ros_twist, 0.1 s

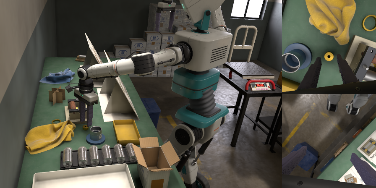R 420 -133 397, 0 0 -100, 0 100 0, 128. L 250 619 47, 0 0 -100, 100 -3 0, 45. Base. Camera -694 1315 769, 59 -68 -43, -72 -68 9

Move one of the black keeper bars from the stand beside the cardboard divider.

right_twist: {linear: {x: 0.000, y: 0.000, z: 0.000}, angular: {x: 0.00, y: 0.00, z: 0.00}}
right_gripper: {position: 0.128}
left_twist: {linear: {x: 0.007, y: -0.001, z: 0.211}, angular: {x: 0.00, y: -0.02, z: -0.19}}
left_gripper: {position: 0.045}
cmd_vel: {linear: {x: 0.000, y: 0.000}, angular: {z: 0.00}}
